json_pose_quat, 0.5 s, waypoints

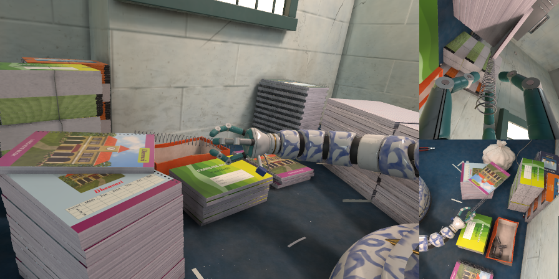R 669 26 230, 47 88 0, -8 4 100, 40, tips 0 -28 146, 24 14 147, -24 14 146. Camera 140 490 480, 73 -61 -33, -61 -78 9
{"arm": {"position": [0.669, 0.026, 0.230], "rotation": [0.200, 0.139, 0.692, 0.679], "gripper": 0.040, "thumb": [0.000, -0.028, 0.146], "index": [0.024, 0.014, 0.147], "middle": [-0.024, 0.014, 0.146]}}

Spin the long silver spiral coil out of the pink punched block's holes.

{"arm": {"position": [0.668, 0.026, 0.229], "rotation": [-0.192, 0.487, 0.512, 0.681]}}
